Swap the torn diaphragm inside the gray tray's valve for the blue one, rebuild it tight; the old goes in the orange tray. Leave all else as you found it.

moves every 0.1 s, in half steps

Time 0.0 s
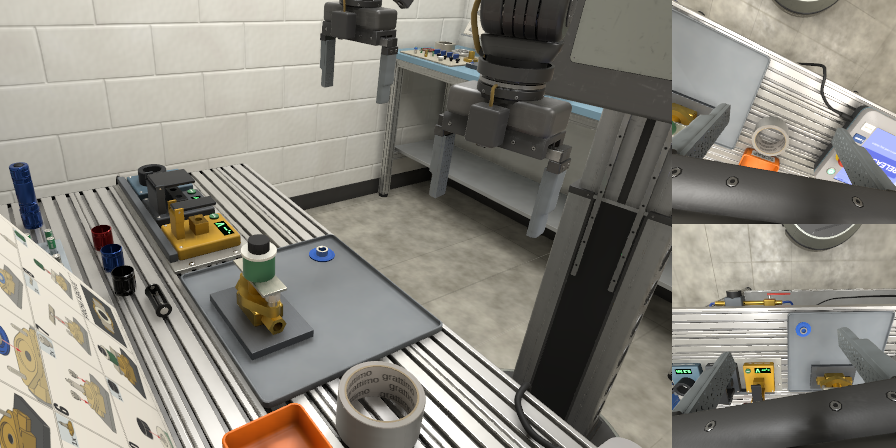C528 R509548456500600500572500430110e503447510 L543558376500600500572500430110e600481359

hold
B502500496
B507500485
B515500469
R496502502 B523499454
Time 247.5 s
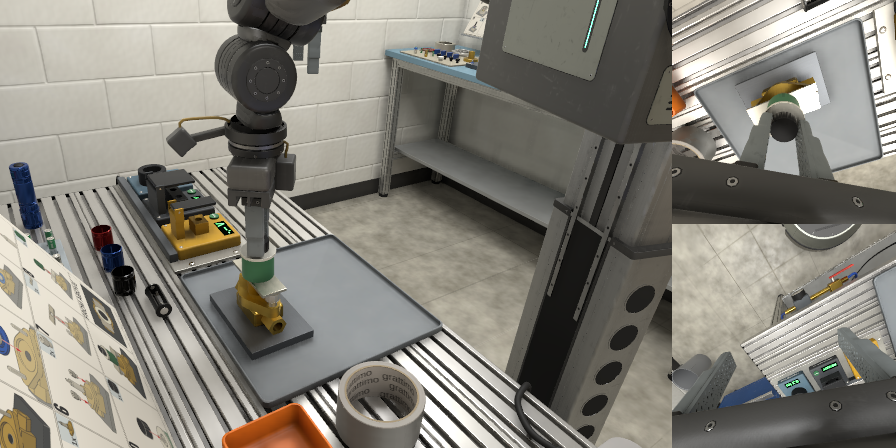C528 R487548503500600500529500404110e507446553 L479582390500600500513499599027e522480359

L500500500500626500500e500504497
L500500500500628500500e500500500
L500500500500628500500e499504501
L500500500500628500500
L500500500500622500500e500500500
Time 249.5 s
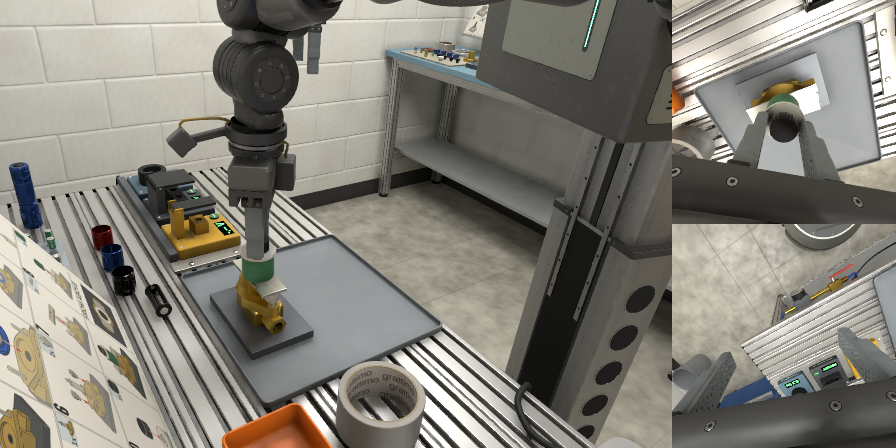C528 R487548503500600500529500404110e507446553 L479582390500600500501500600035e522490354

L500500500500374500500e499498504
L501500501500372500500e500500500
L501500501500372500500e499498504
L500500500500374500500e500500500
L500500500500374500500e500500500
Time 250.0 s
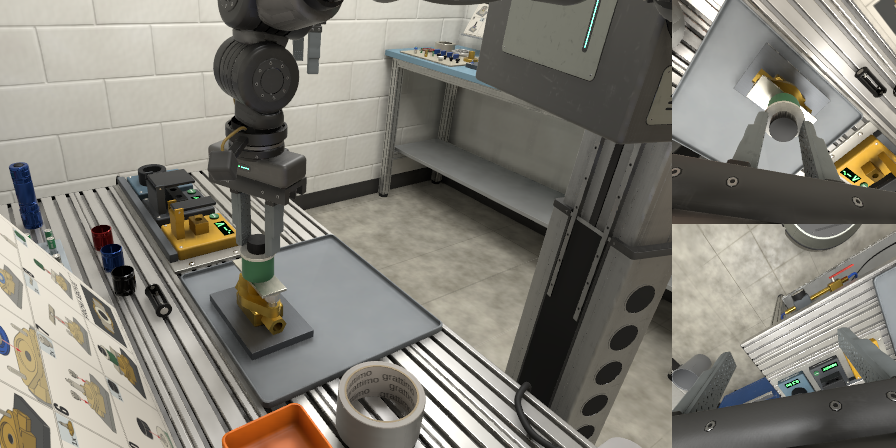C528 R487548503500600500529500404110e507446553 L479582390500600500408500539035e522490354

L501500499500372500500e500500500
L501500499500374500500e500500500
L500498500500374500500e500500500
L500498500500372500500e499506501
L500500500500372500500e499496504
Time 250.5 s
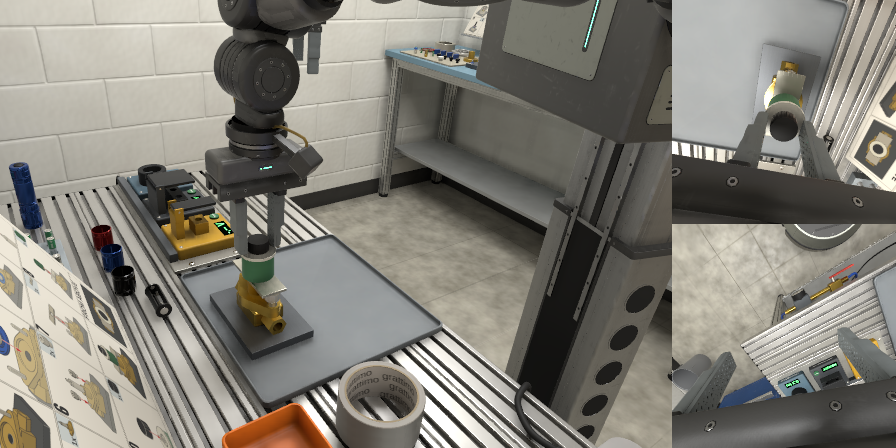C528 R487548503500600500529500404110e507446553 L479582390500600500422499437035e522491354

L500500500500372500500e500500500
L500500500500374500500e499498504
L501500501501380499500
L500500500500404500500
L501500499500438500465
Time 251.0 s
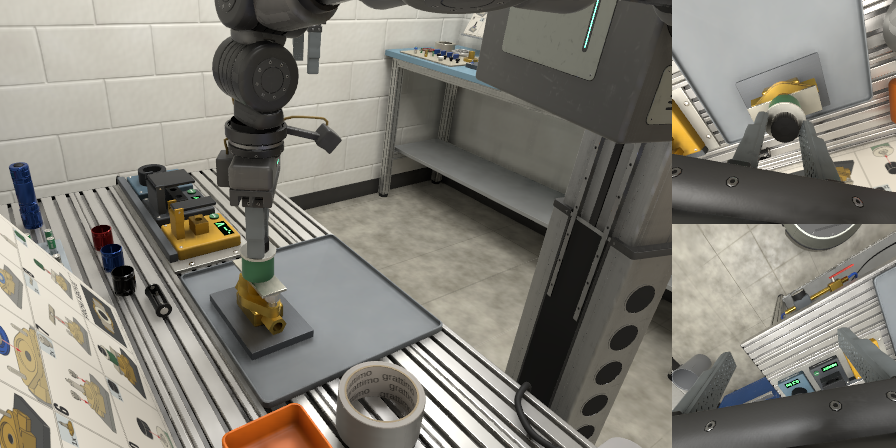C528 R487548504500600500529500404110e507446553 L479582391500600500501500400035e522492354

L500500497500470500500
hold
L501500501
hold
hold
L500500500500548500500e500484503
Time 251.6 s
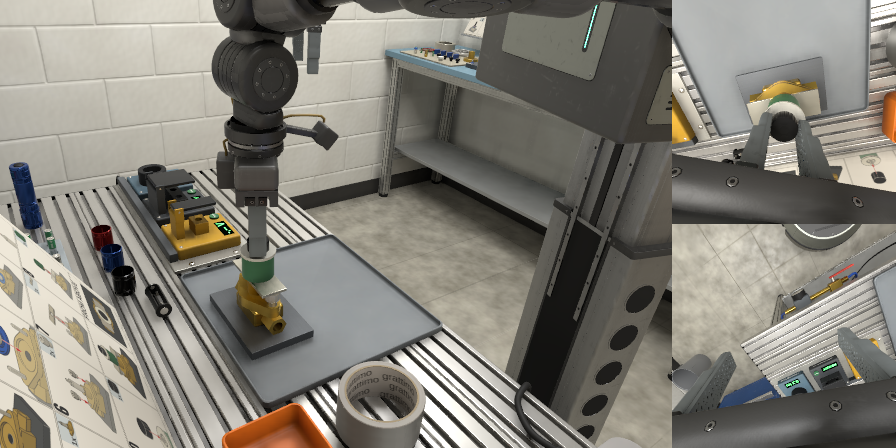C528 R486548503500600500529500404110e507446553 L479582390500600500514500401026e522493353

L500500500500598500500
L500500500500628500500
L500500500500628500500e502468507
L500500500500630500500
L500500500500632500500
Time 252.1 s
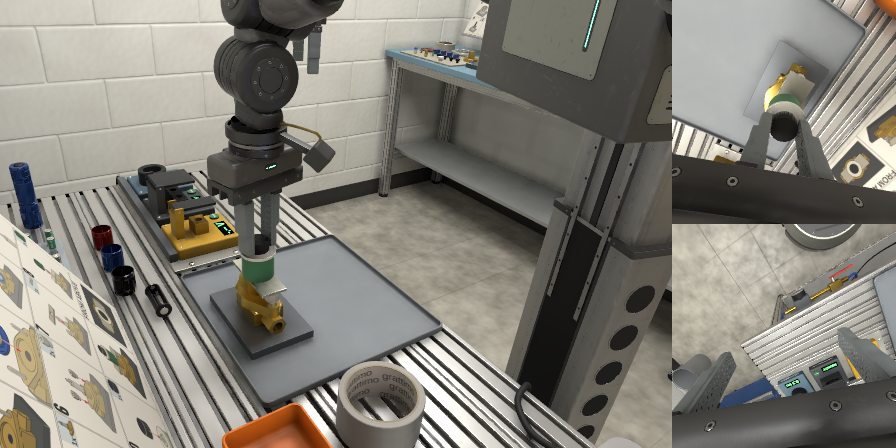C528 R487548503500600500529500404110e507446553 L479582390500600500427500432026e522486356

L500500500500630500500e501468514
L500500500500628500500
L500500500500628500500e501480511
L500500500500630500500
L500500500500630500500e500496503
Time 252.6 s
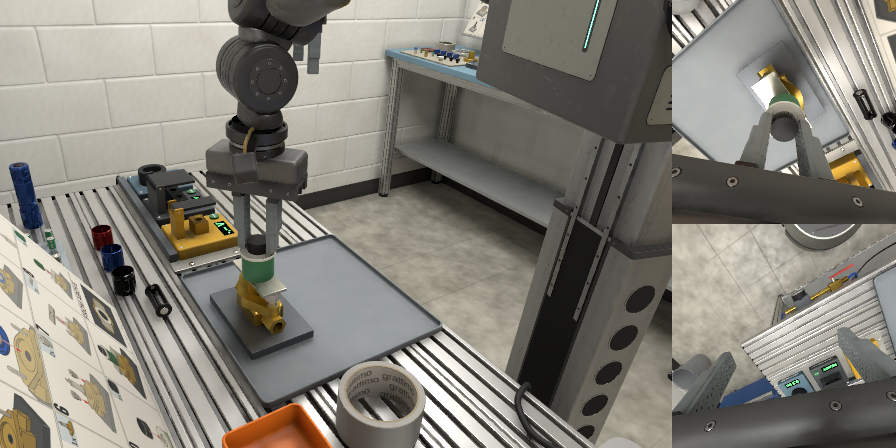C528 R487549503500600500529500404110e507446553 L479582390500600500406500534026e522480359

L500500500500630500500e499506499
L500500500500630500500e499506499
L500500500500630500500e499502501
L500500500500630500500e500500500
L500500500500632500500e499502501
